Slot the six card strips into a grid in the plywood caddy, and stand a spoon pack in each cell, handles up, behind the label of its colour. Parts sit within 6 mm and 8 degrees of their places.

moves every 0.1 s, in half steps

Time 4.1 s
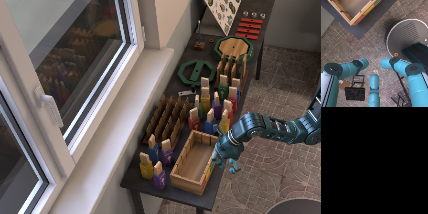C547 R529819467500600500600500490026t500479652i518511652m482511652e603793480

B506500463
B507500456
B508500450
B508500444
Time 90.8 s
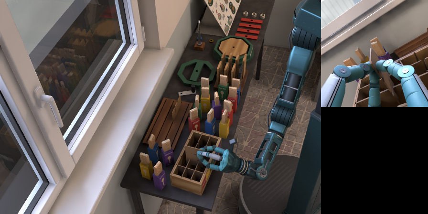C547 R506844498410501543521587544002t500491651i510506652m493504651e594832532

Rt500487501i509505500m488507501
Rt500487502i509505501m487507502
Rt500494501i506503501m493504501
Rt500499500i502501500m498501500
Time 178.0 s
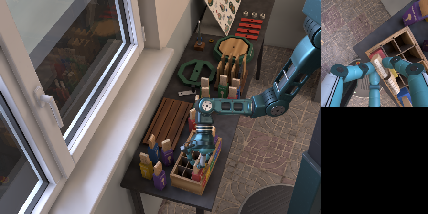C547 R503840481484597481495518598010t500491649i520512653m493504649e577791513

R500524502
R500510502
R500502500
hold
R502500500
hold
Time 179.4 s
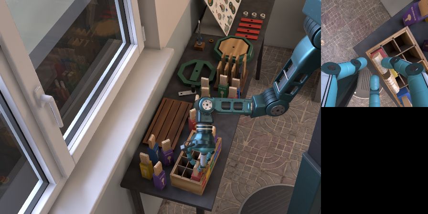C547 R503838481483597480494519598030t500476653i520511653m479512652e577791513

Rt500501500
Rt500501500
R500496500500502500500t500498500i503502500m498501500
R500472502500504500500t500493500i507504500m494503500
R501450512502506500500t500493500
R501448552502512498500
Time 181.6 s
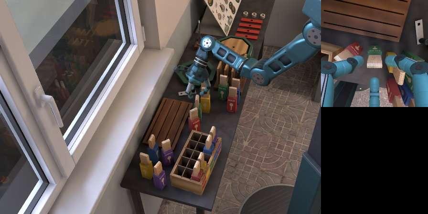C547 R506835577488599501564507577045t500469653i527515653m474515652e573783546

R500512498
hold
hold
R500510500t500503500i496498500m502499500
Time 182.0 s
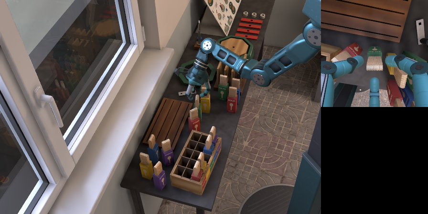C547 R506837577488599502564507577045t500469653i527515653m474515652e573783546

R500522498t500505500i495497500m504497500
R500530498t500505500i495497500
R500532498502498500500t500505500i494497500m504497500
R500526500t500505500i494497500m504497500
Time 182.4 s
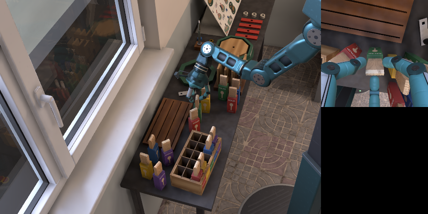C547 R506842577488599502564506577033t500475653i521512653m478513652e573783545

R500516500t500505500i494497499m504497500
Rt500505500i494497499m505497500
Rt500505500i495497500m505497500
R500500500t500505500i495497500m500500499
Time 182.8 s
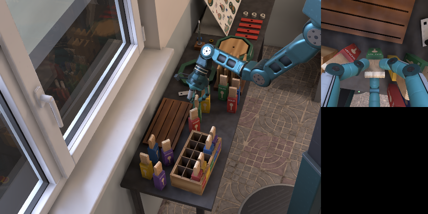C547 R506844577488599502563506577023t500480653i516509653m481511653e573783545

Rt500500499i494497499m500500499
Ri493496499
Rt500501500i498499499
Rt500507498i493496496m508495497
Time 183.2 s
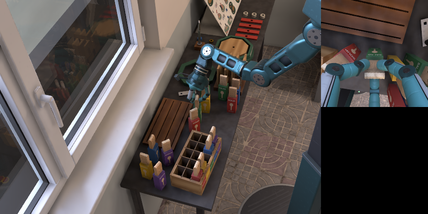C547 R506844577488599502563506577020t500482652i512507654m480512653e573783545

Rt500512496i487493492m514492494
Rt500513494i483490489m518490491
Ri485491490
Rt500507496
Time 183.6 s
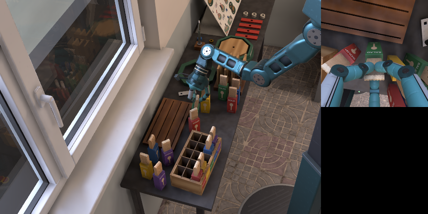C547 R506844577488599502563506577011t500491650i508505651m480511653e573783545

Rt500505497i488493492
hold
hold
R498476498500502498500
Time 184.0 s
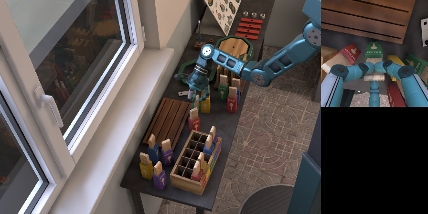C547 R506844577488599502563506577010t500491649i507504650m480511653e573783545

R496450496502502498500
R489420485506502496500m519490490
R482400473508502494500i488494493
R474386464512498499500i488494493
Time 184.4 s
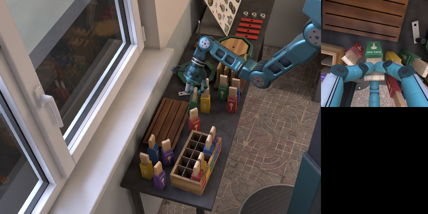C547 R503826573490599507565501576010t500491649i507504650m480511653e572783543

R472386460516494505500t500504498i488494493
R477390451519488511500i488494493
R484396437519484517500i488495493
R497416416515482521500i488495493
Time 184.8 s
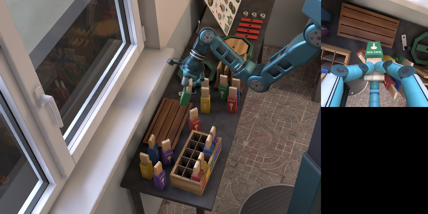C547 R498804562479596519558496582010t500491649i507504650m480511653e569783539

R508436396511484521500i488495493
R517462383503492514500i488495493
R521478377494502506500i488495493
R523488377482518493500i488495493
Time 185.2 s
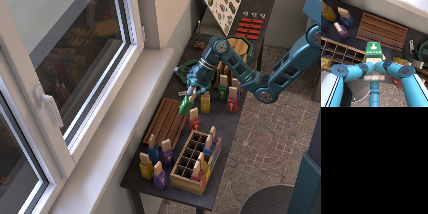C547 R502796538471594519556500583010t500491649i507504650m480511653e573788528

R523490381475532480500i488495493
R521494383472542470500i488495493m519489490
R519500389470544466500i488495493
R516524401476536470500i488496493
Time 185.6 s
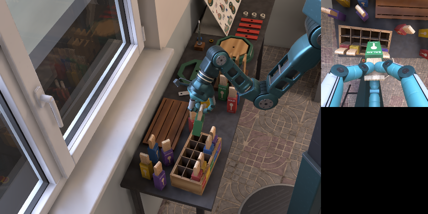C547 R507796513495600505577501563010t500491649i507504650m480511653e569787519

R515548417483524481500i488496493
R511568451490512491500i487496493
R505572482496504498500i487496493
R502562500i487496493m520489489
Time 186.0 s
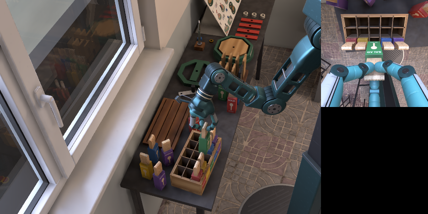C547 R509810504502600500582499557010t500491649i507504650m480511653e575790515

R500546502i487496493m520489489
R500524502i487496493m520489489
Ri487496493m520489489
Ri487496493m520489489
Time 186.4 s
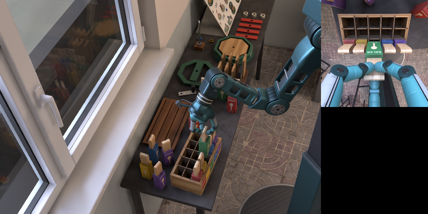C547 R509814504501600500582499557010t500491649i507504650m480511653e579791515

Ri487497493m520489489
R500500500i487497493m520489489
R500502502500502496500i487497493m520489489
R498506502498502494500t499504498i487497493m520489489
R498514502t499504498i487497493m520489489
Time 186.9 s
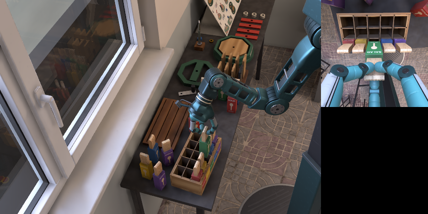C547 R509815505503600499583498556010t500491649i507504650m480511653e578791515

R498524502500500498500t499504498i487497493m520489489
R500528502500500498500t499504498i487497493m520489489
R502528500t499504498i487497493m520489489
R502522500t499504498i487497493
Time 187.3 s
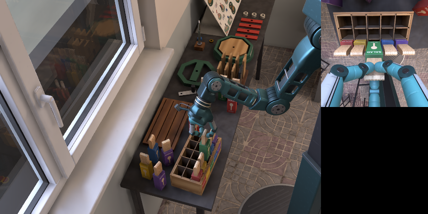C547 R508820505505600499582497556010t500491649i507504650m480511653e579791515

R500514500t499503498i487497493
R500506500t499503498i487498493
R500502500t499503498i487498493
Rt499503499i487498494m520489489
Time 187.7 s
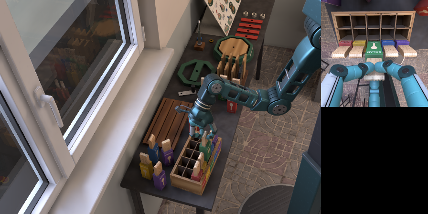C547 R508822505505600499582497556010t500491649i507504650m480511653e580792515

Rt499503499i487498494
Rt499503499i487498494
R500502500t499504498i487498493m521489488
R502504500t499504498i487498493m521489488
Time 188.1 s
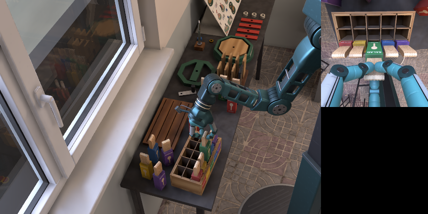C547 R508822505505600499582497556010t500491650i507504651m480511653e580792515

R502508500t499503498i487498493m521489488
R500508500t499503498i487498493m521489488
R500510500t499503498i487498493m521489488
R502510500t499503499i487498494m521489489
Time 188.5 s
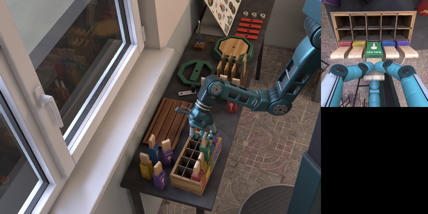C547 R508824505505600499582497556010t500491649i507504650m480511653e581792515

Rt499503499i487498494m521489488
R500502500t499503499i488498494m521489488
Rt499503498i487498493m521489488
Rt499503498i487498493m521489488
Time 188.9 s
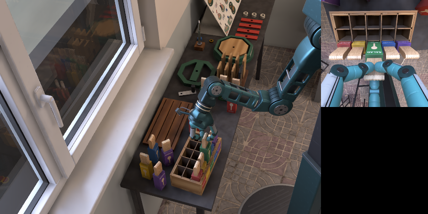C547 R509825505505600499582497556010t500491650i508504650m480511653e582792515

R500500500t499503499i487498494m521489488
R500510500t499503499i488499494m521489488
R500524500t499503499i488499494m521489488
R500540500t499503499i487499494m521489488
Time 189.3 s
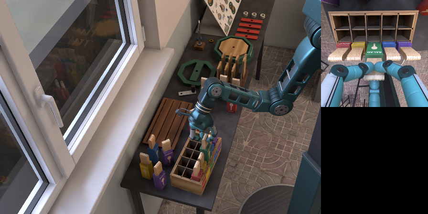C547 R509827505505600499582497556011t500491650i508504651m480511653e582792515

R500552500t499503499i487499494m521489488
R500558500t499503498i487499494m521489488
R500556500t499503498i487499494m521489488
R500542500t499503499i487499494m521489488
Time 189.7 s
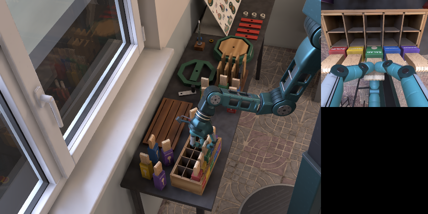C547 R508839505505600499582497556010t500491650i508504651m480511653e585793515

R500526500500500500500t499503499i488499494m521489488
Rt499503499i488499494m521489488
R500502500t499503498i488499494m521489488
Rt499503498i488499494m521489488
Rt499503499i488499494m521489488
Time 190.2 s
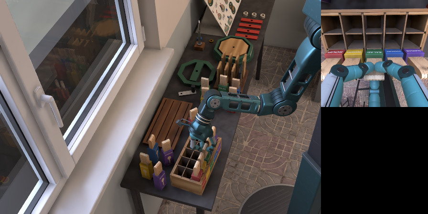C547 R508842505505600499582497556011t500491650i508504651m480512653e585793515

Rt499502499i491499496m516491491
Rt500501500i497500499m506497498
R500498500t500499500i501500500m499500500
R500492500t500498500i501501500
R500486500t500498500i502501500m499500500
R500482500t500497500i502501500m499500499
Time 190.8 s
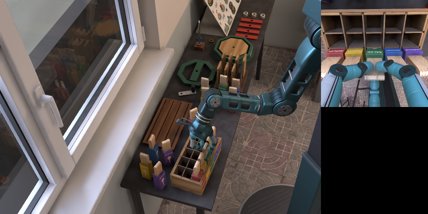C547 R508840505505600499582497557016t500488650i510505651m477513653e585793515

R500482500t500492500i507504500m496502499
R500488500t500491502i509505501
Rt500492502i508505501m499501500
Ri505503501m502499500
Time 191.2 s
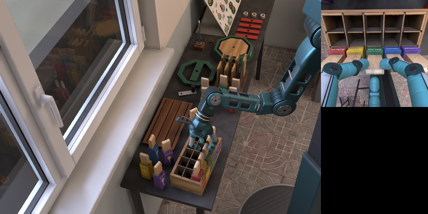C547 R508838505505600499582497556031t500479652i518510652m475514653e585793515

Rm504498500
R500496502t500495501i505503501m501500500
R498474500500496502500t500491501i507504501m497502500
R488454499502492506500
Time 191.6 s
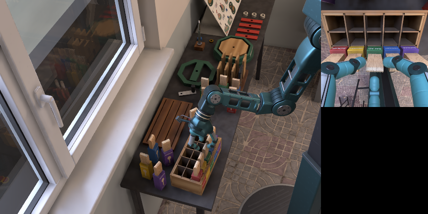C547 R508835505504600499581497558040t500471653i524514653m475514653e584793515

R452452495505484512500t500496500i504502500
R412466493507474516500
R384482491511466523500
R374494490512464527500
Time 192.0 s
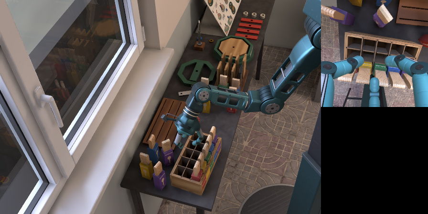C547 R489829504490599505569503573044t500469653i526515653m474515653e573789515

R372500488512464531500
R374500488512466533500
R382502491512472531500
R394508492510476527500
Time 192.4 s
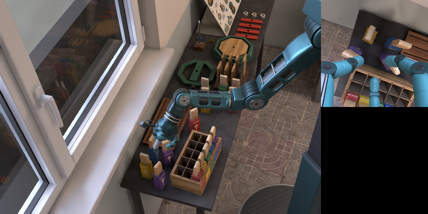C547 R463829501469595509550508586044t500469653i526515653m474515653e557780514

R418524493509482521500
R444538497505488514500
R470542500504494508500
R486534505
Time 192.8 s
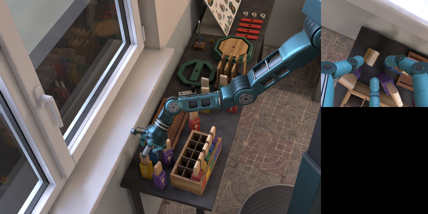C547 R452836501461591510542508590044t500469653i526515653m474515653e548772513

R498520504
R500508502500500502500
hold
hold
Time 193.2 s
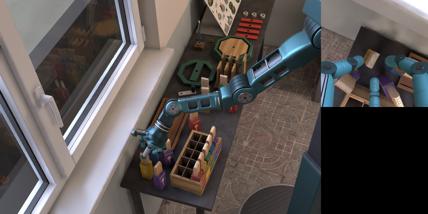C547 R452838501460591510542508590044t500469653i526515653m474515653e546771513

hold
R500498500
Re506522500
Re508536500
Re508544500
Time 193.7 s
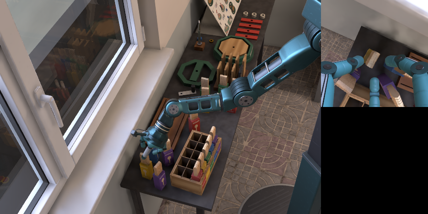C547 R452838501460591510542509590044t500469653i526515653m474515653e547774513

Re506538500
R500500500e504536500
Re502528500
hold
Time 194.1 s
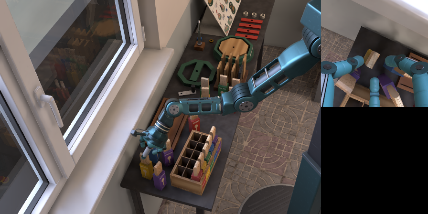C547 R452838501460591510542508590044t500469653i526515653m474515653e548782513

hold
hold
hold
R496512502t500502500i498499500m502499500
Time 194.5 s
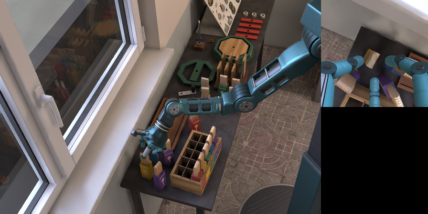C547 R452838501460591510542508590044t500469653i526515653m474515653e548782513

R492522502t500505500i496497500m505497500
R490530505500502500500t500505500
R488532505t500505500i496497500m505497500
R490526505t500505500i496497500m505497500
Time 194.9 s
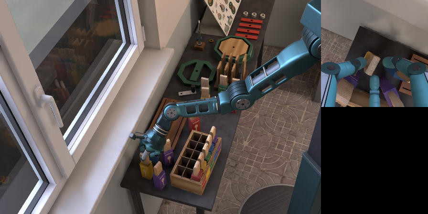C547 R449844502460591511543508590032t500476653i522512653m479512653e545779513

R494514504t500505500i496497500m505497500
R498506502t500505500i495497500m505497500
Rt500505500i495497500m505497500
Rt500500499i495497500m501500500
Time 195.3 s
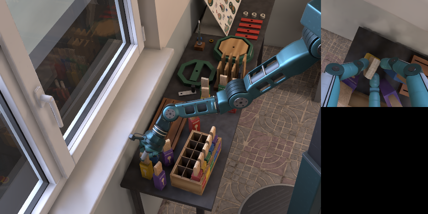C547 R449845502460591511543508590023t500480653i517510653m483510653e543777514

Rt500500499i495497499
Ri497498499
Rt500508497i495497497m508495496
Rt500513495i489494494m514491493
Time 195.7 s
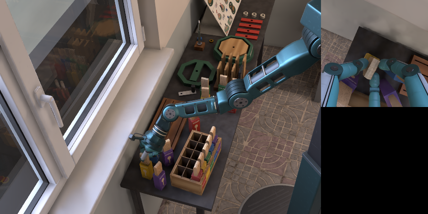C547 R449845502460591511543508590019t500479653i514508652m486508652e543777514

Rt500516493i485491491m517489490
Rt500516493m513492492
Rt500515493i488493493m511493494
R500496500i490493493m510493494
